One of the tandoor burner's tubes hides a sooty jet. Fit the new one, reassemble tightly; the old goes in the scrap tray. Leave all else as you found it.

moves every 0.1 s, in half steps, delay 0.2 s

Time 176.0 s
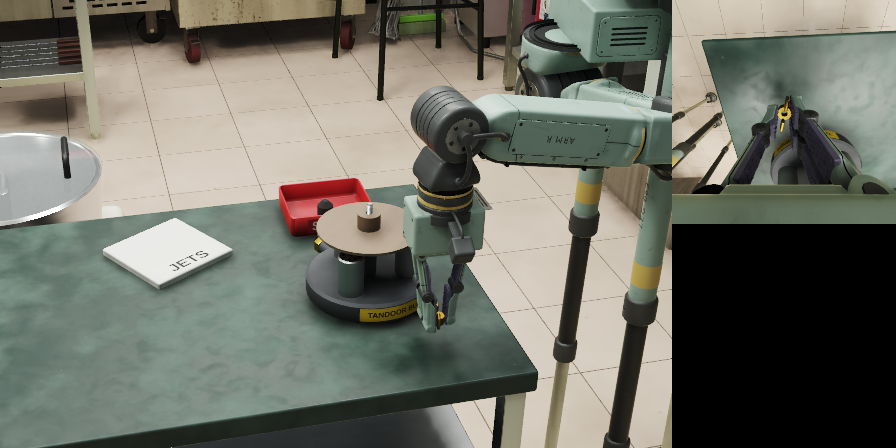C530 R534687533500600500403500478014e613649571

R471420542500428500500e471452512
R461430554500424500500e464470505
R452444565500422498500e457486498
R447454571502422500500e457494496
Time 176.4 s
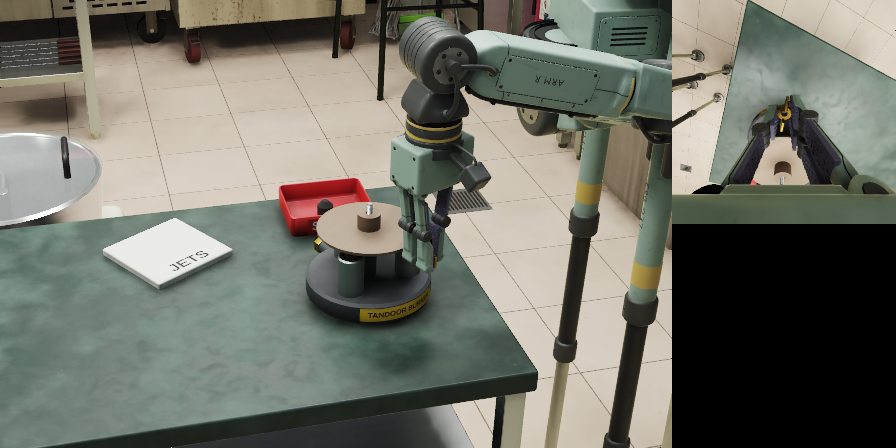C530 R529669539500600500424500435014e609638574

R447462571502430500500e455496496
R449468569502436500500e453502494
R461488554500452500500e465506494
R472508536500466500500
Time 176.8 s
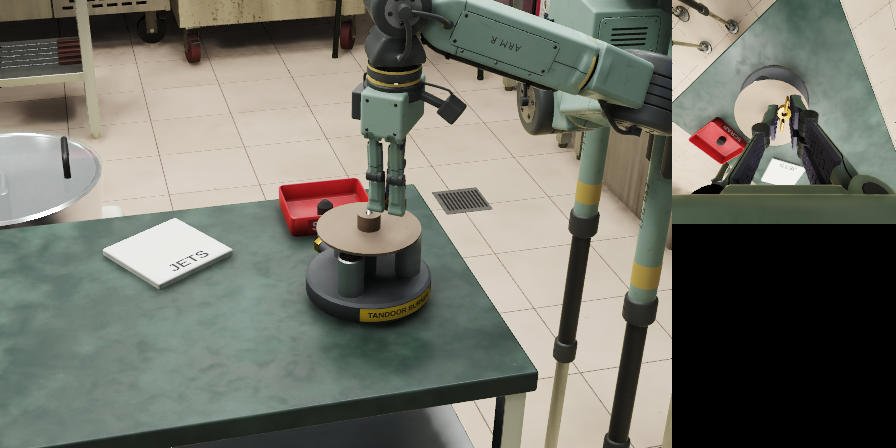C530 R519660554500600500467500406014e600635574

R488512516
R497506504502494500500
hold
hold
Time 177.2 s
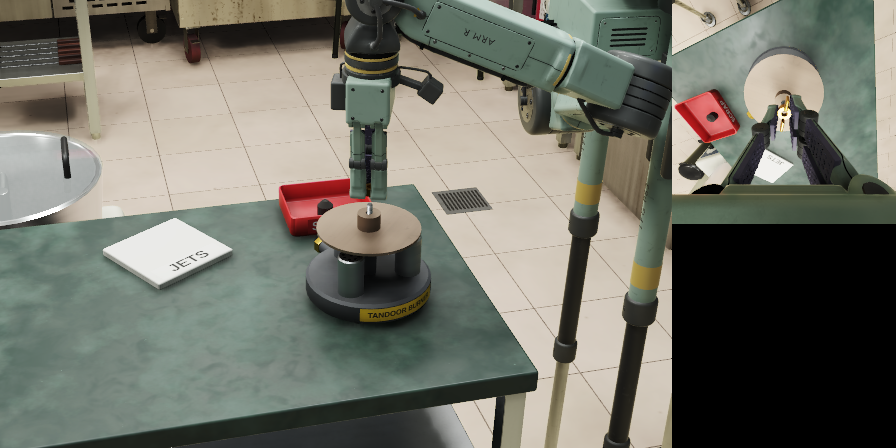C530 R514660561501600500487500401014e595636573

R500510500500502502500
R500520500e512498500
R500522500500502500500
R502516500
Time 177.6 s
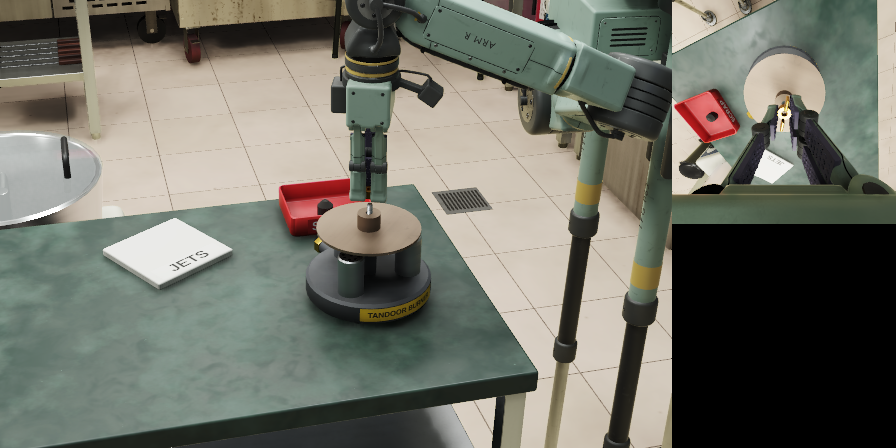C530 R514662561500600501487500401014e595637573

R500516500
R500516500e508494503
hold
hold
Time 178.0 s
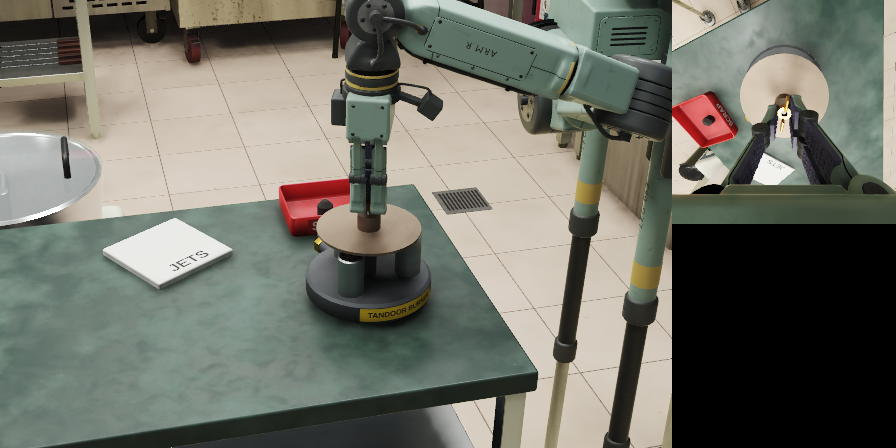C530 R514666561500600501486501401014e597637573

hold
hold
R500502498500520500500
R500502498500544500500e500502500
R500502498498572500500e503494504
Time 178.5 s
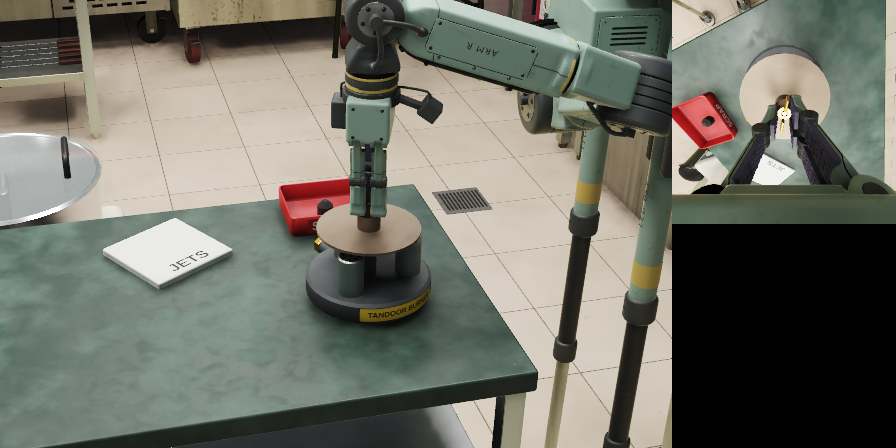C530 R514666561500600500486500401014e598636573

R500502498498598500500
R500502498500612500500
R500502498500614500500e499508496
R500502498500618502500
